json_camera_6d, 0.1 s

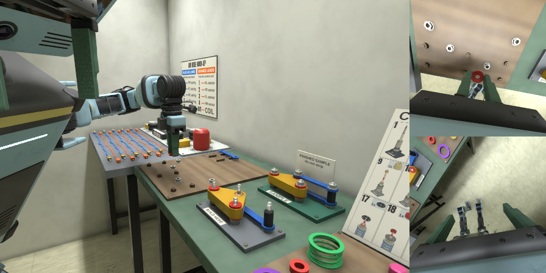R -139 -42 222, 1 98 22, -10 22 -97, 110. L -103 49 808, 0 98 22, 47 19 -86, 27. Base. Camera 317, -1 -98 -22
{"right": {"position": [-0.139, -0.042, 0.222], "rotation": [0.995, 0.015, -0.097, -0.097, 0.218, -0.971], "gripper": 0.110}, "left": {"position": [-0.103, 0.049, 0.808], "rotation": [0.881, -0.107, 0.462, 0.474, 0.190, -0.860], "gripper": 0.027}, "base": [0.000, 0.000, 0.000]}

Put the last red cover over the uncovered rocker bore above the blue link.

{"right": {"position": [-0.139, -0.042, 0.222], "rotation": [0.995, 0.015, -0.097, -0.098, 0.219, -0.971], "gripper": 0.110}, "left": {"position": [-0.069, 0.058, 0.770], "rotation": [0.881, -0.109, 0.461, 0.474, 0.185, -0.861], "gripper": 0.000}, "base": [0.000, 0.000, 0.000]}
